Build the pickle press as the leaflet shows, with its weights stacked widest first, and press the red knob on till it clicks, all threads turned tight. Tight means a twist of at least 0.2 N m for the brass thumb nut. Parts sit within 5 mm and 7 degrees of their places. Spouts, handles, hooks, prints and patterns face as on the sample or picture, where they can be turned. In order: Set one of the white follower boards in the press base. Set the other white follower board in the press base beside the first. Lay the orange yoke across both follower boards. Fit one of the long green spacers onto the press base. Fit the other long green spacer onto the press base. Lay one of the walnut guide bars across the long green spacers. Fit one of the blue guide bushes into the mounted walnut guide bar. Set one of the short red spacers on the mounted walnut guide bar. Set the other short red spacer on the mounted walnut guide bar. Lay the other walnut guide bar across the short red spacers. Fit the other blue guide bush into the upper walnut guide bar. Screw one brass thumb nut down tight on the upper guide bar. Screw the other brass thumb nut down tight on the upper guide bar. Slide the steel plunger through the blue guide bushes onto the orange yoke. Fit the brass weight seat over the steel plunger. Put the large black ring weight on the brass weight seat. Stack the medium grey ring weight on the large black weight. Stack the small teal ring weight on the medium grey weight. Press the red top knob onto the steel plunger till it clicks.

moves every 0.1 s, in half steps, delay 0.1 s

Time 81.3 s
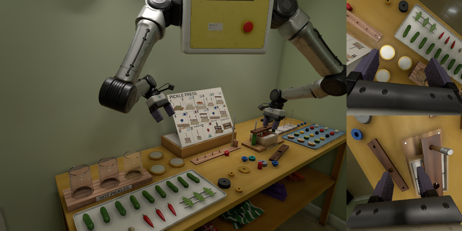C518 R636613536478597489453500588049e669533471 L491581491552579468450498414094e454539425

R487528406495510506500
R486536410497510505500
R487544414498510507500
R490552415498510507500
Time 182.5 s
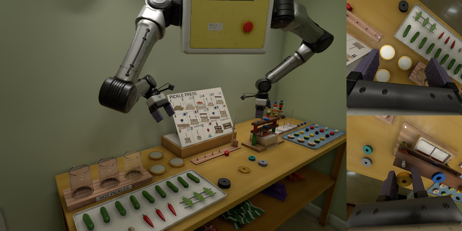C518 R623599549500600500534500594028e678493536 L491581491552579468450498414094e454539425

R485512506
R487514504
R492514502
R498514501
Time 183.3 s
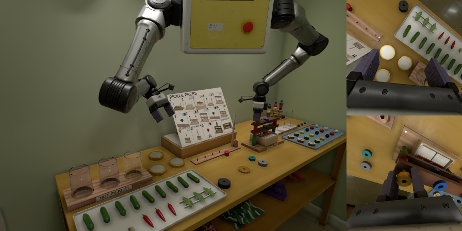C518 R620604550500600500534500594028e674497539 L491581491552579468450498414094e454539425

hold
hold
hold
R500504500
R500508500
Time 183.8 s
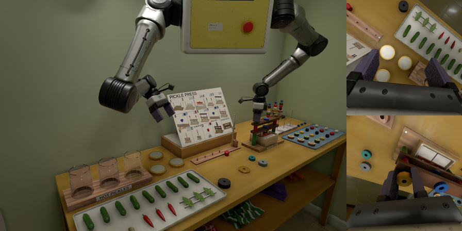C518 R620605550500600500534500594028e674498539 L491581491552579468450498414094e454539425

R500508500
R500508500500504500500
R500506500500536500500
R500504500500570500500
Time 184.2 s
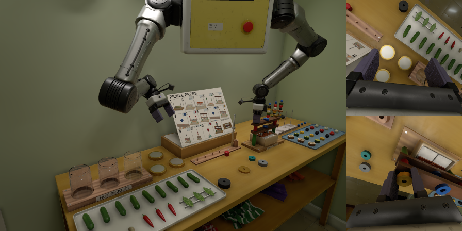C518 R620606550500600500539500592028e674499538 L491581491552579468450498414094e454539425

R500504500500592500500
R500504500500604500500
R500502500500608500500
R500502500500610500500
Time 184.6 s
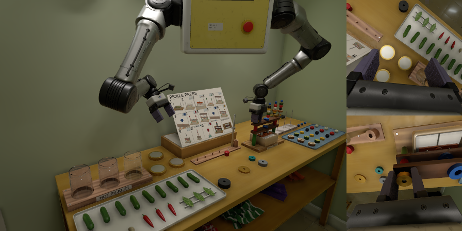C518 R620606550500600500589500545028e676503532 L491581491552579468450498414094e454539425

R500502500500610500500e504516480
R500502500500608500500
R500502500500608500500
R500502500500608500500
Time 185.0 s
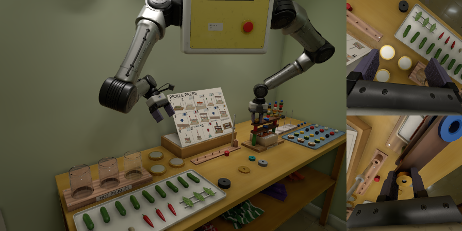C518 R620606550500600500594500465028e678507527 L491581491552579468450498414094e454539425

R500502500500608500500
R500502500500608500500
R500502500500610500500
R500502500500610500500
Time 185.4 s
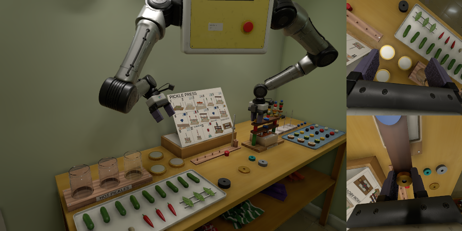C518 R620606550500600500539500408028e678510521 L491581491552579468450498414094e454539425

R500502500500608500500e501512483
R500502500500608500500
R500502500500608500500
R500502500500608500500
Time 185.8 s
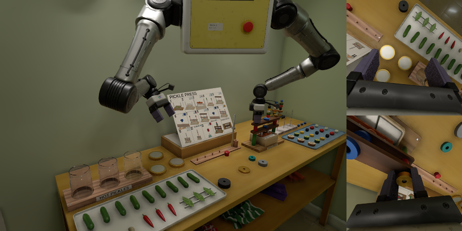C518 R620606550500600500459500409028e679513517 L491581491552579468450498414094e454539425

R501502502501608502500
R501502502500608500500
R501502502500608500500e497514484
R501502502500608500500
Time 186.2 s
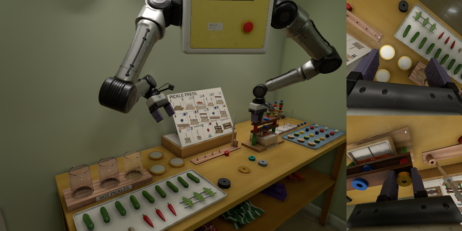C518 R620607550500600500405500467028e678517512 L491581491552579468450498414094e454539425

R501502502500608500500
R501502502502608499500
R501502502502610499500
R501502502500608500500e494518479
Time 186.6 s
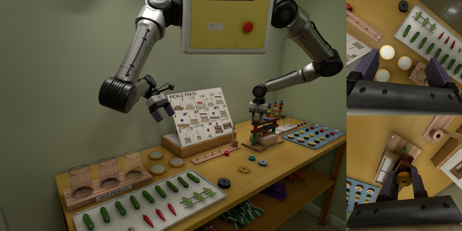C518 R620607550500600500412500547028e677521507 L491581491552579468450498414094e454539425

R501500502500608500500
R501500502502608499500
R501500502502608499500
R501500502500606500500e491520476
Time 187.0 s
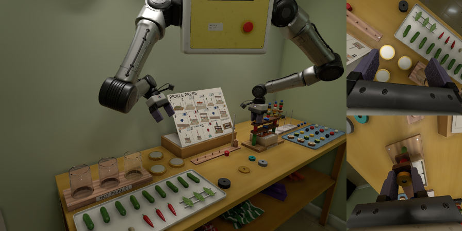C518 R620607550500600500465500594028e676524503 L491581491552579468450498414094e454539425

R501500502500598500500
R501500502500584500510
R501500502500550500509
R501500502500516500500e493510490
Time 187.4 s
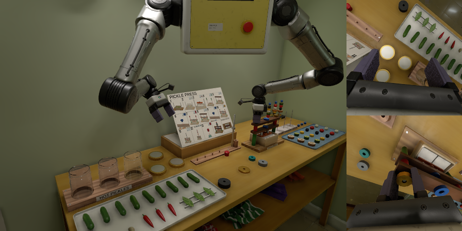C518 R620607550500600500541500591028e674529497 L491581491552579468450498414094e454539425

hold
R501500502500500500500
hold
hold
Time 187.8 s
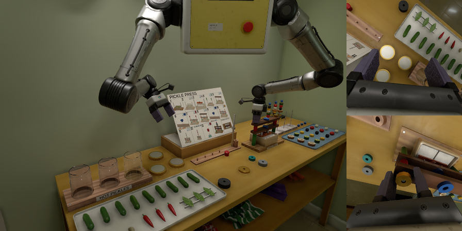C518 R620607550500600500544500590037e673530496 L491581491552579468450498414094e454539425

hold
hold
R500500500500464500500
R500500500500424500500
R502500499500404500500
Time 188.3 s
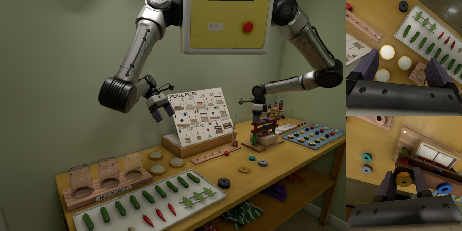C518 R620607550500600500526500597037e674528498 L491581491552579468450498414094e454539425

R500500500500396500500
R500500500500394500500e512474532
R500500500500392500500
R500500500500392500500
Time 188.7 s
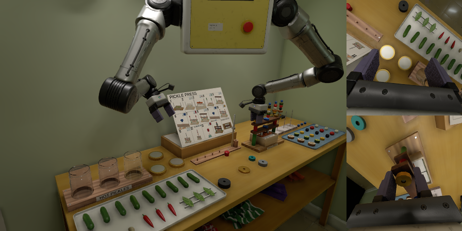C518 R620607550500600500449500586037e677523505 L491581491552579468450498414094e454539425

R499500498500392500500
R500500500500392500500
R500500500500392500500
R500500500500392500500
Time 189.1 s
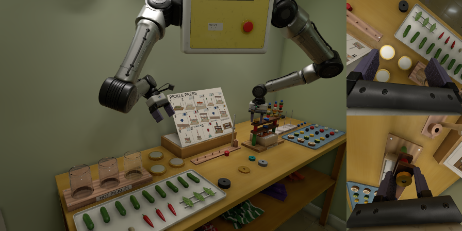C518 R620607550500600500402500521037e678519509 L491581491552579468450498414094e454539425

R500500500500392500500e504480528
R500500500500392500500
R500500500500392500500
R499500498499392498500
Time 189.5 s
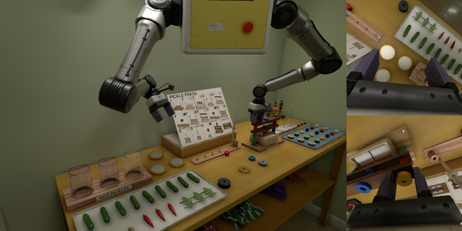C518 R620607550500600500413500451037e678516514 L491581491552579468450498414094e454539425

R500500500499392498500
R501500502500392500500
R501500502500392500500
R500500500500392500500
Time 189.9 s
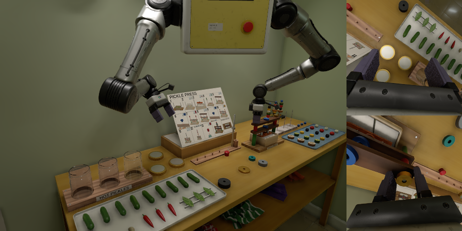C518 R620607550500600500487500401037e678512519 L491581491552579468450498414094e454539425

R500500500500392500500e497482526
R500500500500392500500
R500498500500392500500
R499500498499392498500
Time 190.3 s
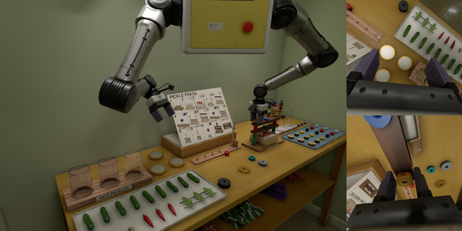C518 R620607550500600500564500423037e678509524 L491581491552579468450498414094e454539425

R500500500500392500500
R498500501500392500500
R500500500500392500500
R500500500500392500500e492480529
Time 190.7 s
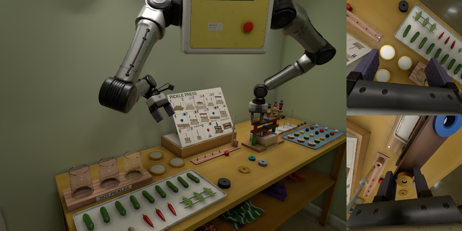C518 R620607550500600500600500494037e677506529 L491581491552579468450498414094e454539425

R500500500500392500500
R500500500500392500500
R500500500500392500500
R500498500500400500500
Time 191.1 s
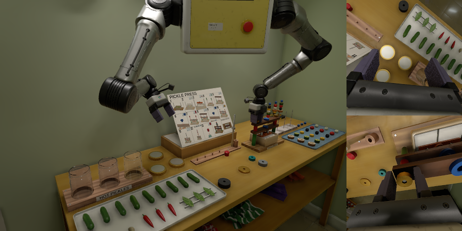C518 R620607550500600500572500569037e675501535 L491581491552579468450498414094e454539425

R500500500500416500500
R500500500499450498500
hold
R500500500500498500500
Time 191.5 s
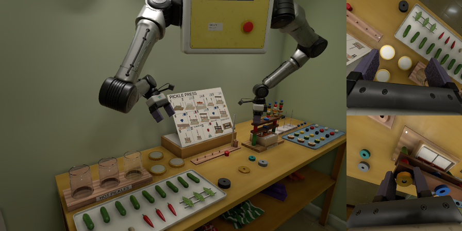C518 R620607550500600500529500596037e673499539 L491581491552579468450498414094e454539425

R500500500500500500462
R500500500
hold
hold
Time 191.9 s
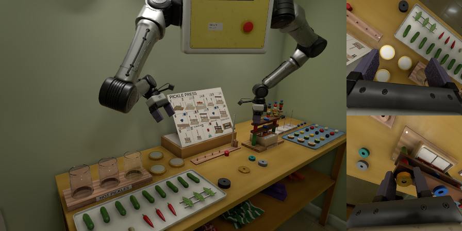C518 R620607550500600500528500596030e673499539 L491581491552579468450498414094e454539425

hold
hold
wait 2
R500500500500536500500
R500500500500574500500
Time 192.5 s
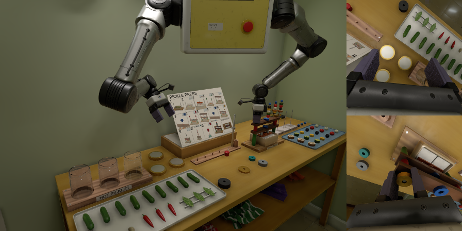C518 R620607550500600500532500595028e673499539 L491581491552579468450498414094e454539425

R500500500500594500500
R500500500501604502500
R500500500500606500500
R500500500500606500500
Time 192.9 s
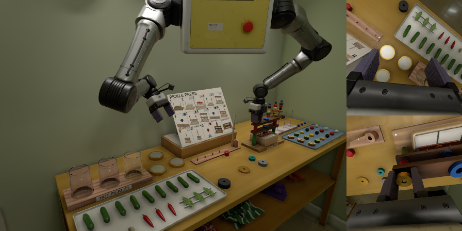C518 R620607550500600500587500549028e676503533 L491581491552579468450498414094e454539425

R500500500501608502500
R500500500500608500500
R500500500500606500500
R500500500501606502500e505512482
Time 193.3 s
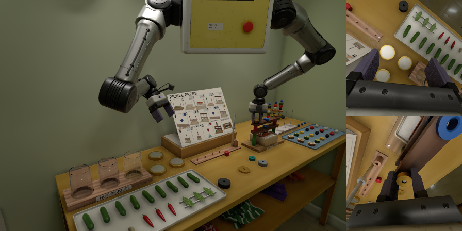C518 R620607550500600500592500461028e678508525 L491581491552579468450498414094e454539425

R498500501500608500500
R498500501500608500500
R498500501500608500500
R498500501500608500500
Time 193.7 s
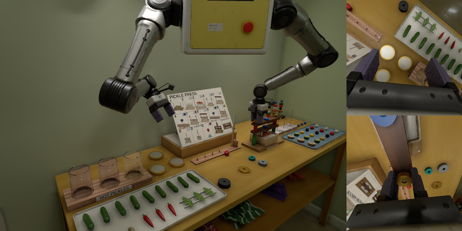C518 R620607550500600500534499406028e678511521 L491581491552579468450498414094e454540425

R498500501502606499500
R498500501500606500500
R498500501500608500500
R499500502502608499500e499512484
